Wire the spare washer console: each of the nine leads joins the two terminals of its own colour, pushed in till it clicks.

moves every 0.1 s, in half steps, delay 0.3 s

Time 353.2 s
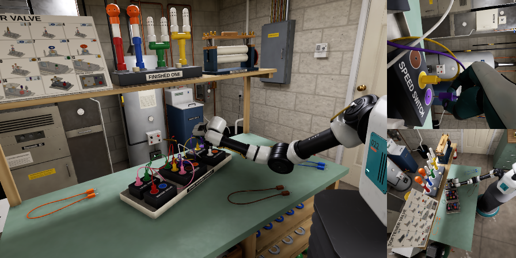C519 R508611532516569570410481539003t516534624i516560625m507544565r490542558l479541552e585602446

R502508496
R503508498t500507499i501493498
Rt500508498i501492497
Rt500509498i501490497m500500499r500500499
Rt501511496i502489496l500501499
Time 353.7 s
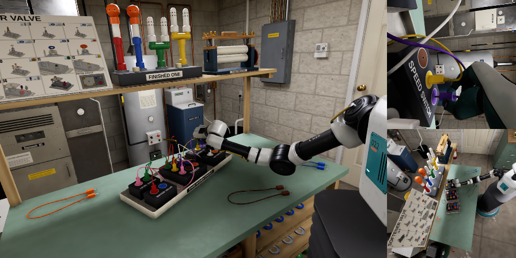C519 R508614532515569571410479539002t516535624i516560625m507544565r490542558l479541552e586603445

Rt502512496i502487496m500501499
Rt502513495i502486495m500501499r500501499
Rt503522492i504478491
Rt504531485i506468484
Rt505532485i506468483
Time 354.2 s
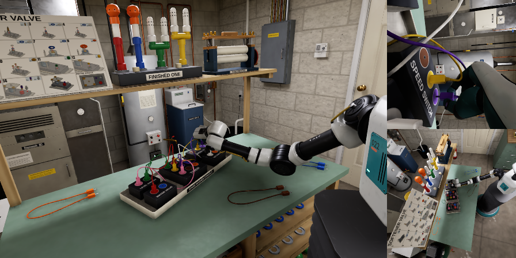C519 R508614532515569571410479539001t514536624i516560625m507545564r490542557l478542551e586603445

R503500498
R503500498i505467483
R503504498t506532484
R503508498
R503514498
